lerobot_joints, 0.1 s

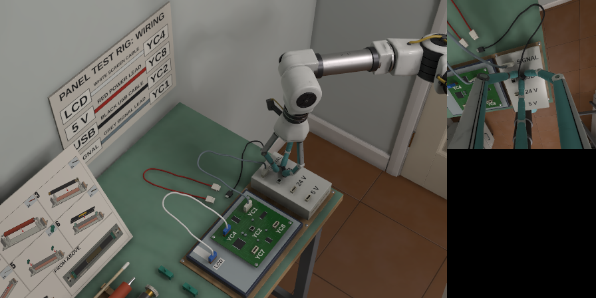R joints 69 57 -70 101 -102 89 5, 516 -237 73, 7 5 -100, -80 -59 -9, 13, tips 0 -11 200, 12 7 201, -12 7 200. Torso joints 390. Base. Camera 172 761 1437, 29 -56 -78, -89 -46 0
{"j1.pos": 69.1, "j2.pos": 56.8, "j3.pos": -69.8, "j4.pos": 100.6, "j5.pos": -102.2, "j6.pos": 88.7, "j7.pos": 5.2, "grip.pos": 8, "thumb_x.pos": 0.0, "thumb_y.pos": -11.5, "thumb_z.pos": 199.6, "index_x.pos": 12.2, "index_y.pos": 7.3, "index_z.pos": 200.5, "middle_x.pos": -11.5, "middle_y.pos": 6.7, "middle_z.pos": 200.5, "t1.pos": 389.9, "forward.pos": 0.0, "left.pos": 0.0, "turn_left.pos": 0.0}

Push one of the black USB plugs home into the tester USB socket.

{"j1.pos": 69.1, "j2.pos": 56.5, "j3.pos": -69.9, "j4.pos": 100.4, "j5.pos": -102.3, "j6.pos": 88.6, "j7.pos": 5.2, "grip.pos": 0, "thumb_x.pos": 0.0, "thumb_y.pos": -11.1, "thumb_z.pos": 199.5, "index_x.pos": 8.2, "index_y.pos": 6.6, "index_z.pos": 199.7, "middle_x.pos": -7.5, "middle_y.pos": 5.6, "middle_z.pos": 199.2, "t1.pos": 389.9, "forward.pos": 0.0, "left.pos": 0.0, "turn_left.pos": 0.0}
